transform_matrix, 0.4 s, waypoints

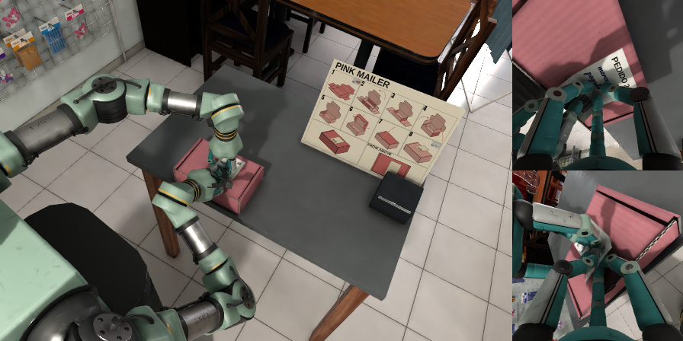R 549 -10 888, 81 12 -58, -57 -8 -82, 0, tips 0 -6 146, 5 4 146, -5 4 146. L 593 -5 885, 1 0 -100, 99 14 1, 15, tips 0 15 146, 14 -9 146, -13 -8 146. Base. Camera 77 -424 1753, 52 31 -80, 60 -80 7
right matrix: 0.139 -0.570 0.810 0.549 -0.990 -0.076 0.117 -0.010 -0.005 -0.818 -0.575 0.888; gripper: 0.000; thumb: 0.000 -0.006 0.146; index: 0.005 0.004 0.146; middle: -0.005 0.004 0.146
left matrix: -0.138 0.990 0.008 0.593 0.990 0.138 -0.004 -0.005 -0.005 0.007 -1.000 0.885; gripper: 0.015; thumb: 0.000 0.015 0.146; index: 0.014 -0.009 0.146; middle: -0.013 -0.008 0.146
base: 0.000 0.000 0.000

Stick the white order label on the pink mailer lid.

right matrix: 0.140 -0.568 0.811 0.549 -0.990 -0.076 0.118 -0.010 -0.005 -0.820 -0.573 0.889; gripper: 0.002; thumb: 0.000 -0.009 0.146; index: 0.008 0.005 0.146; middle: -0.007 0.006 0.146
left matrix: -0.136 0.991 0.000 0.591 0.991 0.136 -0.003 -0.005 -0.003 -0.001 -1.000 0.875; gripper: 0.018; thumb: 0.000 0.018 0.148; index: 0.014 -0.008 0.147; middle: -0.015 -0.007 0.148
base: 0.001 -0.001 -0.001
